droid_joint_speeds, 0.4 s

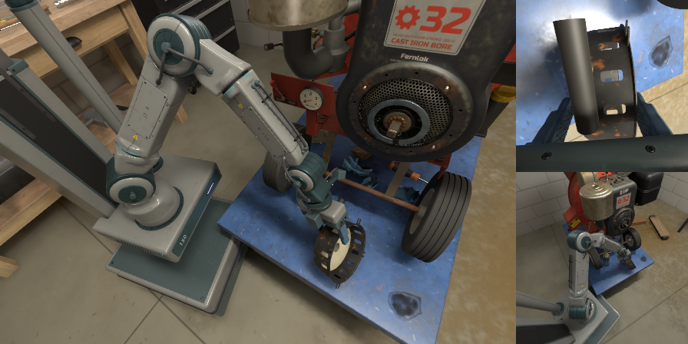R joints -42 38 -40 112 29 19 102, 599 56 149, 36 -17 -92, 84 -38 40, 68. Torso joints 133. Base. Camera 580 -220 775, -31 54 -78, 94 32 -15

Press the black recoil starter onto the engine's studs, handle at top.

[0.66, -0.35, 0.47, 0.03, -0.14, -0.02, -0.84, 0.47, 0.000, 0.000, 0.000, -0.002]
